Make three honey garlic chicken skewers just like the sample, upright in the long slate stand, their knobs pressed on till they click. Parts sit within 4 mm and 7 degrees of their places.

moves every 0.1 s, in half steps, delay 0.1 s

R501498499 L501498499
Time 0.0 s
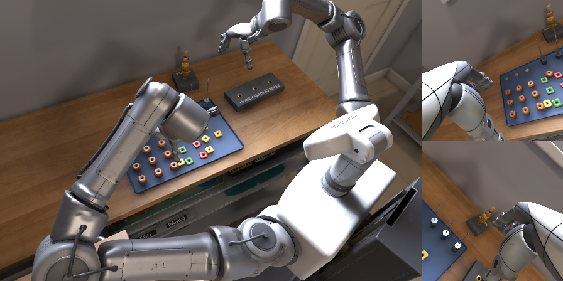C554 R529664460500600500431500572104t509490633i525612635m507613635r489613631e621643475 L478666371500600500569500427104t509510633i525388635m506387635r489387631e447638284

Ri499500500m500498500
Ri497500500m499479498r500489501
Ri494500500m498453484r499455493
Ri493500499m500443458r499438468
Rm501461455r500449443
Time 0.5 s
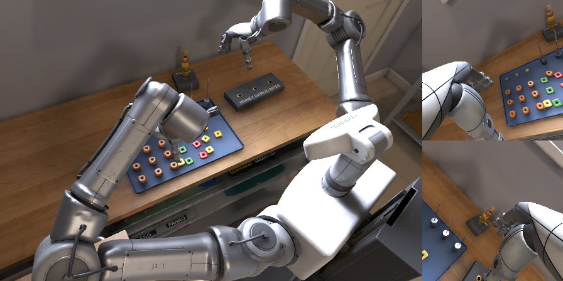C554 R529664460500600500431500572093t509490633i521612635m505586631r488593632e621643475 L478666371500600500569500427104t509510633i525388635m506387635r489387631e447638284

Rm502485469r500478451
Rr501496479
Rm500499493r501500494
Rr501501497
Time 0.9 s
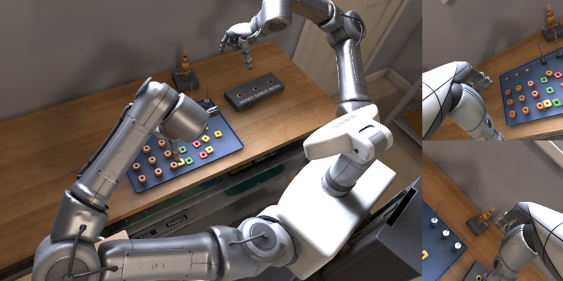C554 R529663460500600500431500572073t509490633i517612634m507547585r488543574e621643475 L478666371500600500569500427104t509510633i525388635m506387635r489387631e447638284

Rm500500497
hold
hold
R498518504497500503500t501505501i500491502 L490496480
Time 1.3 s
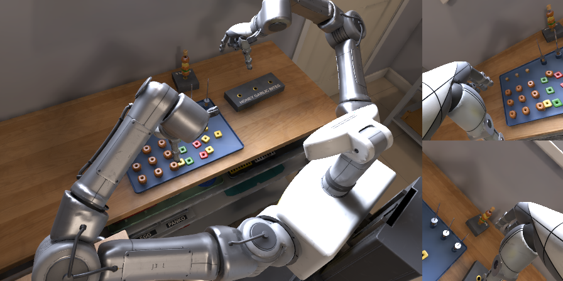C554 R529664460500600500431500572073t509490633i517612634m507547580r489544571e621643475 L478666371500600500569500427104t509510633i525388635m506387635r489387631e447638284

R494540508497502506500t501509501i499488502 L477494456
R488562514494502508500t502511501i500487501 L461492433
R484578518491502511500t502510500i500489498 L451490415
R482590522489502512500t502509499i500490495 L445486407
